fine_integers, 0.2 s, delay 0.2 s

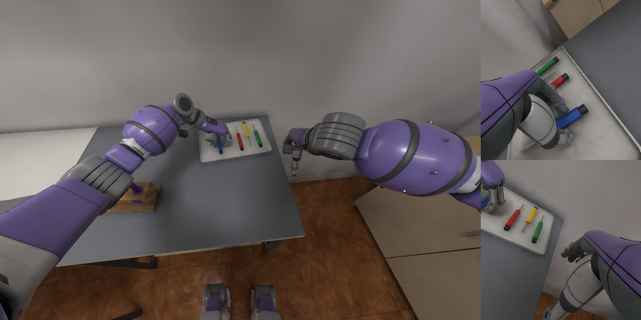R 457 -158 915, 0 0 -100, 100 0 0, 96, tips 15 -12 123, 21 106 124, 4 106 125, -13 107 122. L 590 86 819, 5 1 -100, -21 98 0, 24, tips 15 -27 124, 24 -66 125, 6 -66 126, -10 -40 67. Base. Head 0 54. Camera 153 0 1319, 58 0 -81, 0 -100 0
45727,-15810,91513,-22211,-22216,-1,9600,1493,-1204,12306,2112,10565,12424,394,10633,12532,-1255,10669,12163,58959,8634,81931,-3227,30720,86,2365,1500,-2722,12409,2364,-6597,12526,638,-6578,12560,-991,-4033,6661,0,0,0,5,9500

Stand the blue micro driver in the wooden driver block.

45727,-15812,91512,-22211,-22217,-1,9600,1492,-1200,12307,2112,10562,12425,393,10631,12533,-1256,10666,12164,58968,8643,81945,-3230,30718,86,1055,1510,-3090,12415,2368,-5732,12535,639,-5738,12516,-992,-4065,6657,-24,5,0,2,9497
